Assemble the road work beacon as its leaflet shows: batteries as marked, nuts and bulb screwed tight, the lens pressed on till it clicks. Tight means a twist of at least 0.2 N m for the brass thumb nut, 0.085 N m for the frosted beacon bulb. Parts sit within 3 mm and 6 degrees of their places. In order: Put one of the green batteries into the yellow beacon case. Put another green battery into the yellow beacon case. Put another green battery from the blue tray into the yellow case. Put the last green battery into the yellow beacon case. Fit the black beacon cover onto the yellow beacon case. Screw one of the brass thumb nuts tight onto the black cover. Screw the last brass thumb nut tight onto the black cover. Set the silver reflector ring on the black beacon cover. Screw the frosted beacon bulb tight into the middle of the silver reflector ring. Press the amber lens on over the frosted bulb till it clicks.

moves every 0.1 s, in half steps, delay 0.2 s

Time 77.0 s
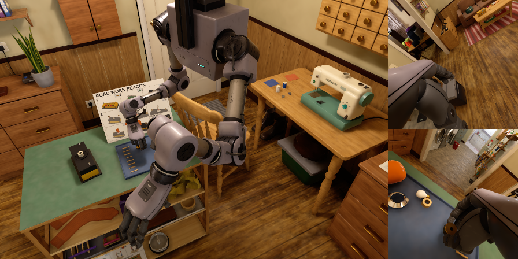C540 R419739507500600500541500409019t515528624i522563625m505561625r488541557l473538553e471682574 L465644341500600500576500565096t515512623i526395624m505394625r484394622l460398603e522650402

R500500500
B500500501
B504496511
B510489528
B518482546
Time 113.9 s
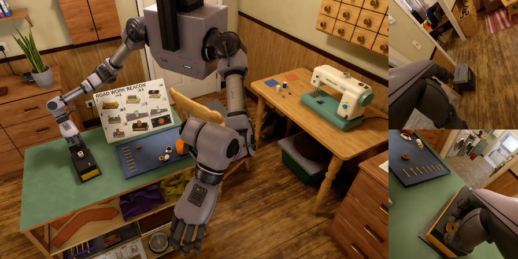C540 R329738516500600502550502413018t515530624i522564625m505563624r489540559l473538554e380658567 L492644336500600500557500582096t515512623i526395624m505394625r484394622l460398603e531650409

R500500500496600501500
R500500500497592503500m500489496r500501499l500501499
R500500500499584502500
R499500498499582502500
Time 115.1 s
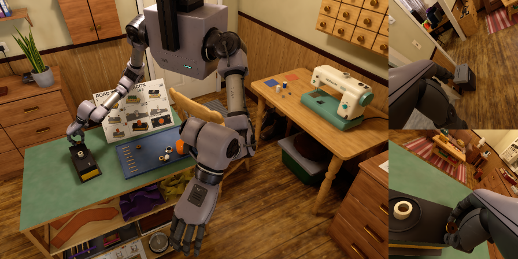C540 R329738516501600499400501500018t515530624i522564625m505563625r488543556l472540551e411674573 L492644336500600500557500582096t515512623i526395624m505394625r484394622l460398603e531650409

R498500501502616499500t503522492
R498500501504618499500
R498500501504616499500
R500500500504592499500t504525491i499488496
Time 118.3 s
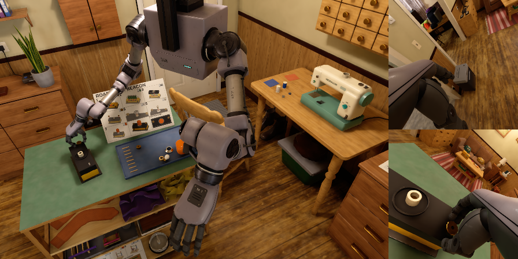C540 R329738516500600501422501437038t515520624i523573625m505573625r489540566l473538559e403664585 L492644336500600500557500582096t515512623i526395624m505394625r484394622l460398603e531650409

R498500501498418499500t500501500i500498500m500499500r500500501l500499500
R498498501498418499500t500503500i500498500m500499500r500500501l500499500
R499498498499418498500t501511498i500494499m500494499r500500498l500500499
R499498498499416498500t501516497i499492499m500492498l500500497
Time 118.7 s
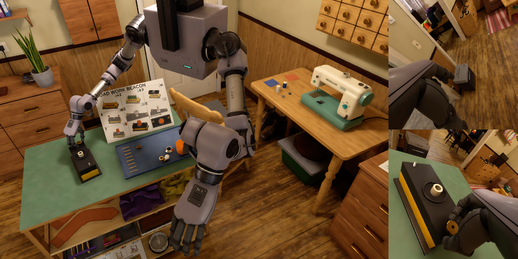C540 R329738516499600501472501404033t515523624i523571625m505572625r489540566l473537559e391655586 L492644336500600500557500582096t515512623i526395624m505394625r484394622l460398603e531650409

R499498498499404498500t502521494i499489498m500489497r500500497
R499496498499402498500t501521493i499488497m500490497r500500497l500500497
R501496496499432496500r500500497
Rt501522492i499486496m500489497r500500497l500500498
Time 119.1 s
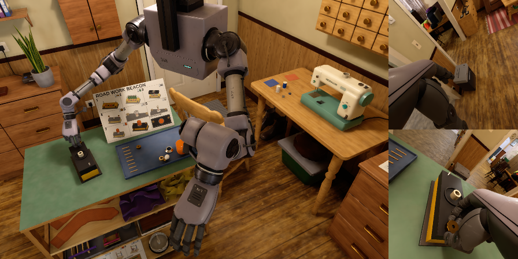C540 R329738517498600501535501406019t516532623i522566625m505566624r489540563l473537556e382656573 L492644336500600500557500582096t515512623i526395624m505394625r484394622l460398603e531650409

Rt502524491i499486496r500500497l500500498
R501498498500502500500m500489496l500501498
R501498498500506500500t503522492i499488497m500491497r500501497l500501498
R499498498499516498500t503525490i499487496m500490496
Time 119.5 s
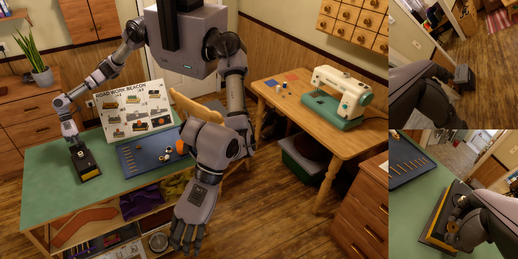C540 R329738516500600500546500411018t515531623i522564625m505564624r489540559l473537554e381657569 L492644336500600500557500582096t515512623i526395624m505394625r484394622l460398603e531650409

R499498498500548500500t503518494i499491497m500493497r500501498l500501498
R499500498500582500500t503517494i499492497r500501499
R500500500500592500500r500501499l500501499
R500500500498590501500t503520493i499490497m500492497r500502499l500501500
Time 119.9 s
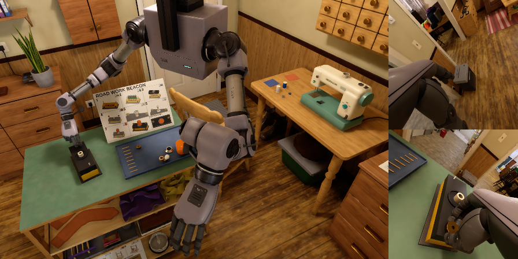C540 R329738516500600501515501401019t515531623i522565625m505564624r488541557l473539551e384655578 L492644336500600500557500582096t515512623i526395624m505394625r484394622l460398603e531650409

R499500498499586502500t503522492i499488496m500491496l500501500
R499498498499584502500t503525491i499486496m500489496
R499498498499582502500
R499498498499586502500
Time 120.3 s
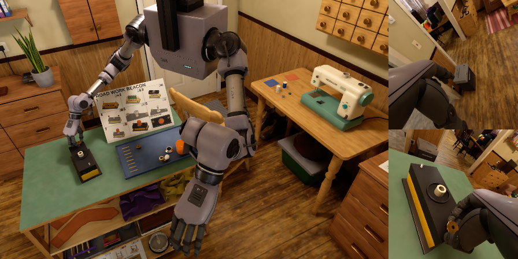C540 R329738516501600501455501411018t515531623i522565625m505564624r488543556l472540551e394657587 L492644336500600500557500582096t515512623i526395624m505394625r484394622l460398603e531650409

R498498499501588502500
R498500499501594502500
R496500499501598502500
R496498499501572502500
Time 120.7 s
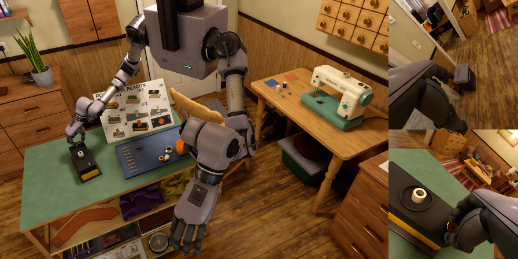C540 R330738516501600500411500455018t515531624i522565625m505564625r488543556l472540551e406667583 L492644336500600500557500582096t515512623i526395624m505394625r484394622l460398603e531650409

hold
hold
Rt505523491i499489496m500491496
Rt505527489i499486495m500488495
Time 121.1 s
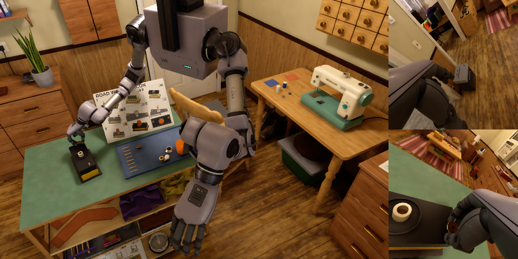C540 R330738516500600499401500485018t514531624i522564625m505564625r488543556l472540551e410672577 L492644336500600500557500582096t515512623i526395624m505394625r484394622l460398603e531650409

R496498501502502499500t506534484i499483493m500485493
R498498501502504499500t506535483i499482493
R496498499502528499500t506537482i498480493m500483492
R496498499500556500500t506536483
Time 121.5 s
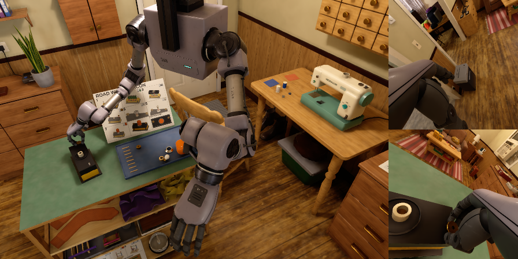C540 R330738516500600500401500486017t515531624i522564625m505564625r488543556l472540551e411672576 L492644336500600500557500582096t515512623i526395624m505394625r484394622l460398603e531650409

R496498499500574500500
R496498501502576499500
R496498501502554499500
R498498501502526499500
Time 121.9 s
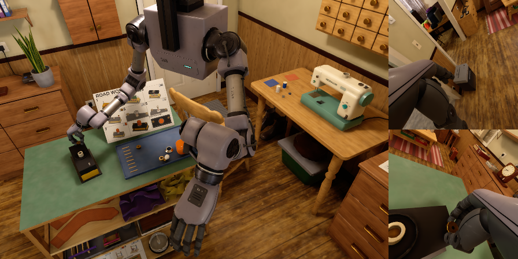C540 R329738515500600499405500531017t514531624i522564625m505564624r488543556l472540551e412677565 L492644336500600500557500582096t515512623i526395624m505394625r484394622l460398603e531650409

R499498502t508537482
hold
R499498502502502499500
R497498503502528499500
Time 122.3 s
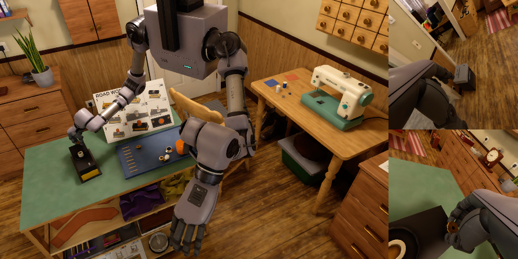C540 R329738515500600499409500541017t514531624i522563625m505564624r488543556l472540551e412678561 L492644336500600500557500582096t515512623i526395624m505394625r484394622l460398603e531650409

R497500503500560500500
R497498503500580500500
R497498503502582499500
R499498502504558499500t510537482
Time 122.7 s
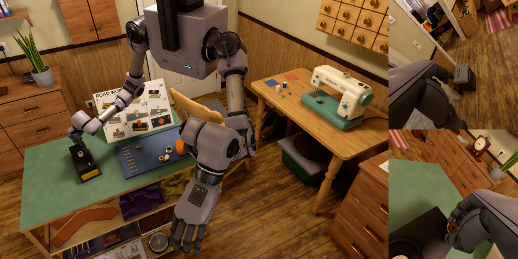C540 R329738515500600499427501569017t513531624i522563625m505564624r488543556l472540551e409679552 L492644336500600500557500582096t515512623i526395624m505394625r484394622l460398603e531650409

R499498504502528499500
hold
Rt513537482i499482493m500482492
R501498504502504499500
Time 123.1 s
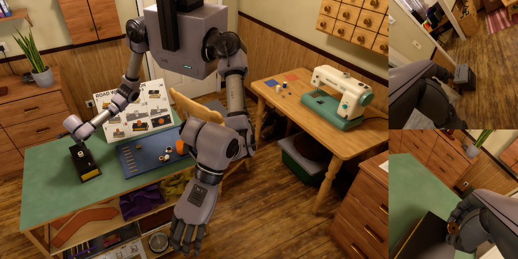C540 R329738515500600499447500585017t511531624i522562625m505564625r488543556l472540551e406678545 L492644336500600500557500582096t515512623i526395624m505394625r484394622l460398603e531650409

R501498504502520499500
R501498504502542499500t513538481
R501498504500538500500
hold
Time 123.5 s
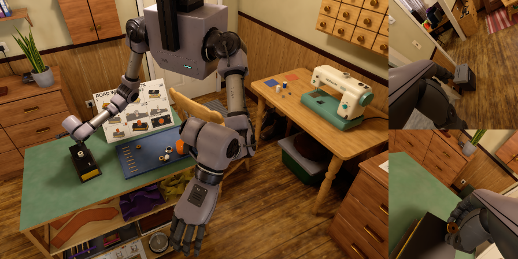C540 R329738515499600500459500591017t513531624i522563625m505564625r488543556l472540551e404678541 L492644336500600500557500582096t515512623i526395624m505394625r484394622l460398603e531650409

R501498504501506498500
hold
hold
R501500504500504500500t512533485i499484494m500485493
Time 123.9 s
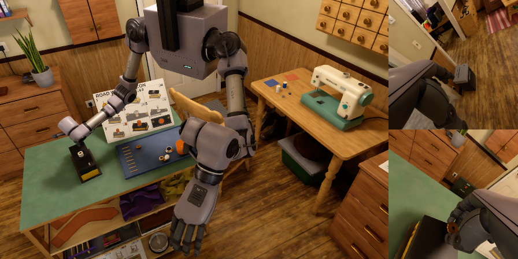C540 R329738515500600500466500594017t513531624i522563625m505564625r488543556l472540551e403677540 L492644336500600500557500582096t515512623i526395624m505394625r484394622l460398603e531650409

Rt505515496i499493498m500493498
Rt500499500i500501500m500500501
Rm500501500
Ri500501500
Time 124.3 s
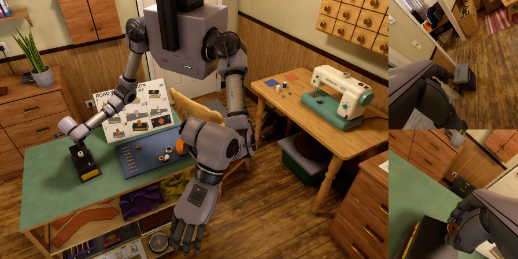C540 R329738516500600500466500594020t512529624i522563625m505564625r488543556l472540551e403677540 L492644336500600500557500582096t515512623i526395624m505394625r484394622l460398603e531650409

R501498502t501501500i500501500m500501500
R500482500t501500500i500502500m500503500
R500466500t501495500i501506500m500506500r500499502l500499502
R498458501500498500500t502492499i501508500m500508500r500498506l500499504
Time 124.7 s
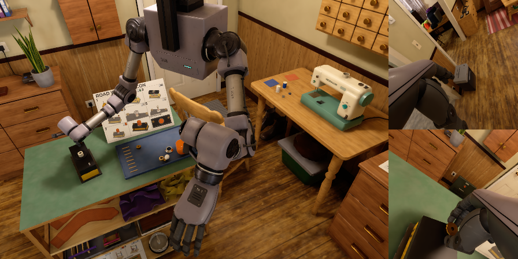C540 R329737516500600500467500595024t512527624i522565625m505566625r488543556l472540551e403677540 L492644336500600500557500582096t515512623i526395624m505394625r484394622l460398603e531650409

R500462500t502494500i501505500m500505500r500497506l500499504
R502476499t501498500m500502500r500498507l500499505
Rl500499504
Rr500500503l500499503
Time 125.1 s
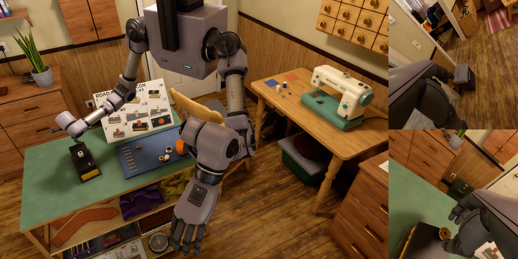C540 R329729516500600500466500594037t514520624i523572625m505573625r489540562l473538556e402677543 L492644336500600500557500582096t515512623i526395624m505394625r484394622l460398603e531650409

Rr500500502l500500502
Rl500500501
hold
R499500498
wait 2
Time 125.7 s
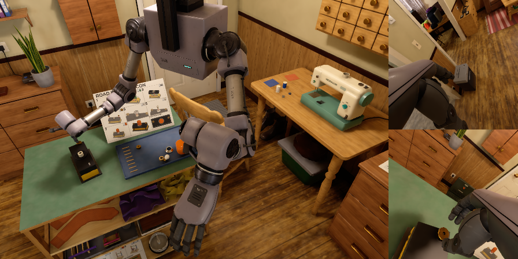C540 R329729516500600500466500594037t515521624i523572625m505573625r489540566l473538559e402677542 L492644336500600500557500582096t515512623i526395624m505394625r484394622l460398603e531650409

R500502500
hold
hold
R500504500500484500500
R500510500500468500500
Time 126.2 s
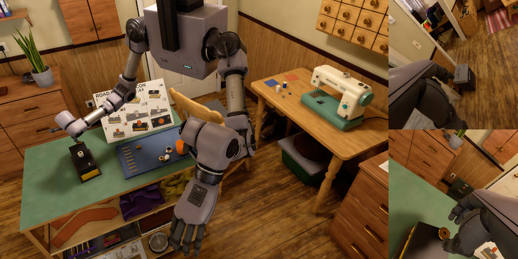C540 R329730516500600500466500594037t515521624i523572625m505573625r489540566l473538559e402677542 L492644336500600500557500582096t515512623i526395624m505394625r484394622l460398603e531650409

R502516501500462500500m500499500
R502514499500462500500t501501500
R500514500500460500500
R500514500500460500500
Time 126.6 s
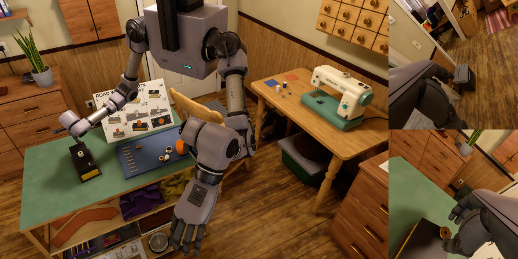C540 R329732516500600500447500585036t515521624i523572625m505572625r489540566l473538559e406678547 L492644336500600500557500582096t515512623i526395624m505394625r484394622l460398603e531650409

R501514502498460501500t500501500
R500514500498460501500
R501514502500460500500
R500512500500462500500
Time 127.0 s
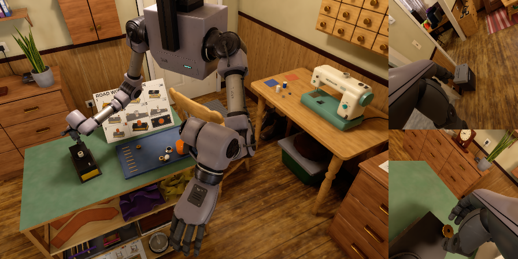C540 R329735516500600500425500566035t515522624i523572625m505572625r489540566l473538559e410678554 L492644336500600500557500582096t515512623i526395624m505394625r484394622l460398603e531650409

R500514500498460501500i500499500
R500512500498464501500
R502508501501478502500
hold
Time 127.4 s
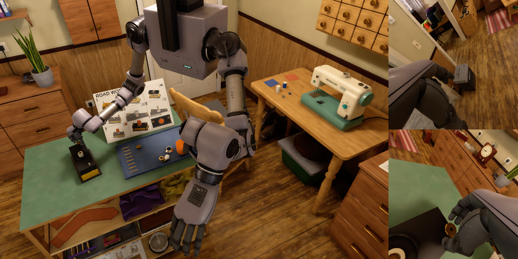C540 R329738516501600500409500542035t515522624i523572625m505572625r489540566l473538559e412678561 L492644336500600500557500582096t515512623i526395624m505394625r484394622l460398603e531650409

R500502500498498501500
hold
R500498500500500500500
hold
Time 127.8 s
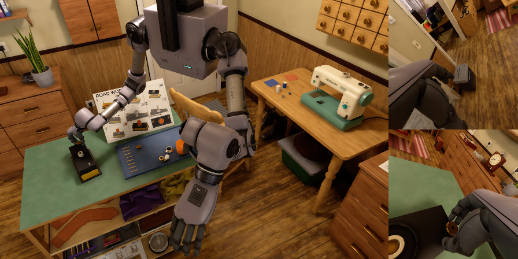C540 R329738516500600500407500536034t515522624i523571625m505572625r489540566l473538559e412678563 L492644336500600500557500582096t515512623i526395624m505394625r484394622l460398603e531650409

hold
R498500501t500501500i500498500m500498500
R498500499500502500500t500504500i500495500m500495500
R499500498500504500500i500495500m500495500
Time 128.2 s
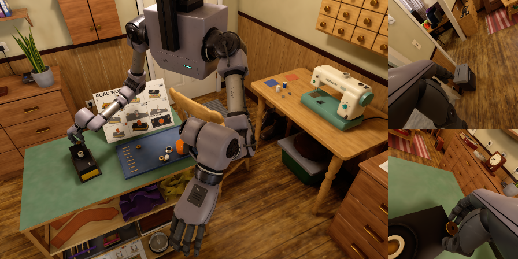C540 R329738516500600500407500536034t515522624i523571625m505571625r489540566l473538559e412678563 L492644336500600500557500582096t515512623i526395624m505394625r484394622l460398603e531650409

Rt500504500i499495500m500495500
R500502500500502500500t500504500i499495500m500495500
R501500502500502500500t500504500i499495500m500495500
R500500500500504500500t500501500i499494500m500499500
